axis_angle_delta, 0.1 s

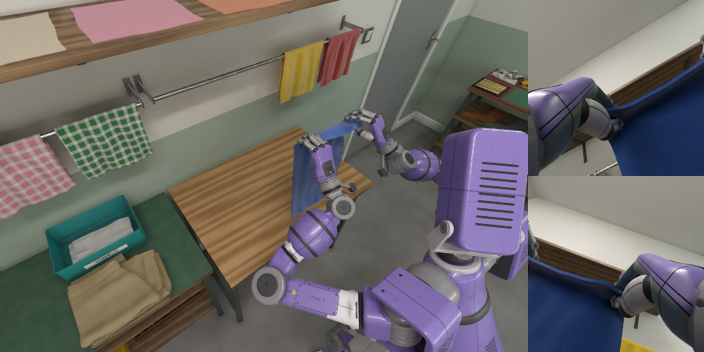R 543 -90 530, 92 38 -8, 8 0 100, 0, tips 15 48 120, 20 58 126, 5 57 125, -12 51 121. L 542 95 531, 99 -6 -8, -8 0 -100, 0, tips 19 -48 121, 21 -60 126, 5 -51 123, -13 -51 122. Base. Camera 122 546 1052, 54 -38 -75, -56 -83 2

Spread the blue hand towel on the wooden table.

right position: 0.0 0.0 0.0; thumb: 0.5 2.4 -1.4; index: 0.0 -2.4 -1.1; middle: 0.0 -1.1 -0.5; ring: 0.0 0.0 0.0
left position: 0.0 0.0 0.0; thumb: 0.1 -2.6 -1.5; index: -0.1 2.5 -1.1; middle: 0.0 0.6 -0.3; ring: 0.0 0.0 0.0
base: 0.6 1.6 -2.0
